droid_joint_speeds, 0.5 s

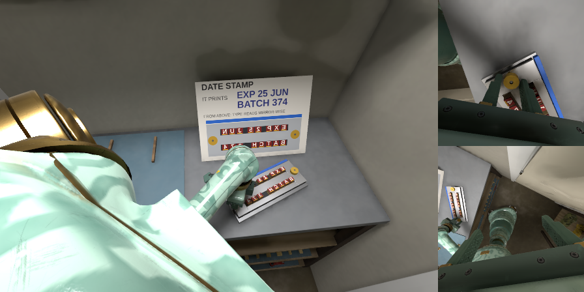R joints 142 42 -119 95 -93 115 -172, 425 -243 568, 3 0 -100, -1 -100 0, 110. L joints -1 -5 3 103 39 -124 162, 333 237 48, 0 0 -100, 84 54 0, 33. Torso joints 487. Base. Head 46 51. Camera 79 55 699, 44 46 -77, 72 -70 0

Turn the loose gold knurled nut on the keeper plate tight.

[0.00, 0.00, 0.00, -0.01, 0.00, 0.00, 0.00, 0.00, 0.05, 0.55, -0.49, 0.00, 0.48, 0.07, -1.65, 1.00, 0.000, 0.000, 0.000, 0.000, 0.00, 0.00]
